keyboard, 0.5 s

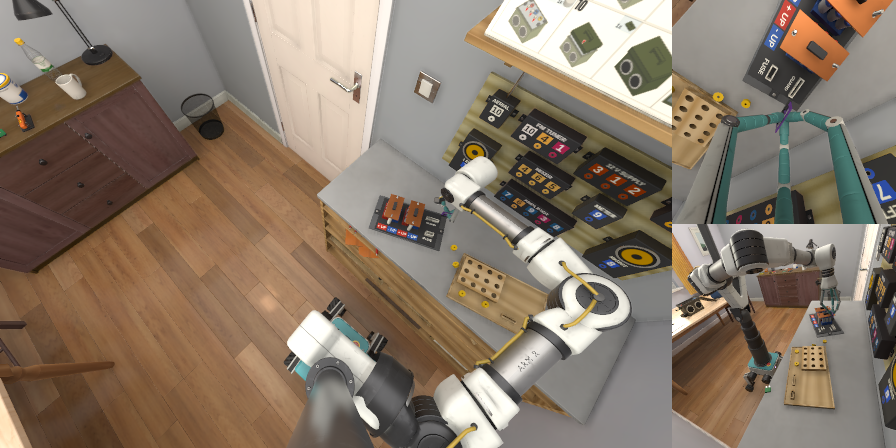R 419 894 435, 14 99 8, 29 -12 95, 0, tips 0 -6 199, 5 3 198, -4 3 199. Base. Camera 1045, 0 92 40, 100 0 0

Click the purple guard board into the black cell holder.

> a7 f69 w12 z26
